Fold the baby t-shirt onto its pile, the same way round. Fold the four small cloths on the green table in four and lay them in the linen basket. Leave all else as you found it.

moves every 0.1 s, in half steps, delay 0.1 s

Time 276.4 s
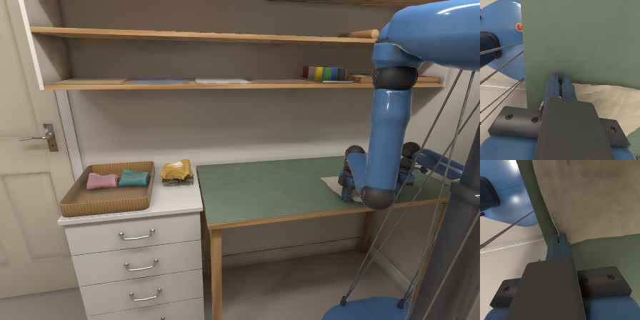C521 R686650528499600507482493598002e736600462 L625653523499600505482495598002e613602442

L499502504
L499502506
hold
L499502504
hold
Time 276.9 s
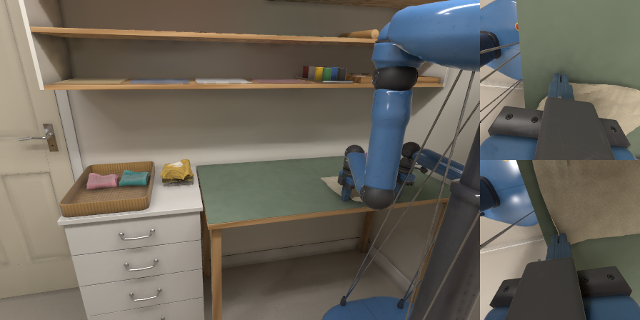C521 R686650528499600507482493598002e736600462 L625653524499600505482495598002e613602443

hold
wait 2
L498496498
L497492494
L496488486
L497486480502500502500
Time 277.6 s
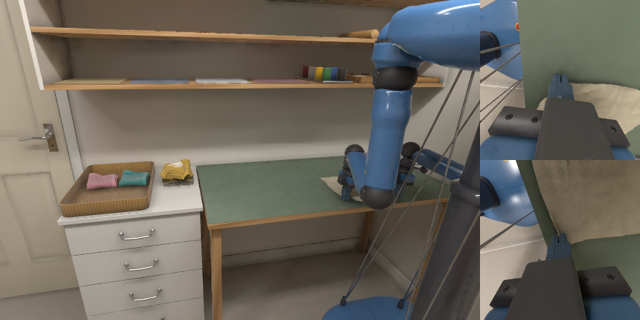C521 R686650528499600507482493598002e736600462 L625652523499600505482495598002e613602442

L497488478
L495492480502500500500
L496496484
L498498488
hold
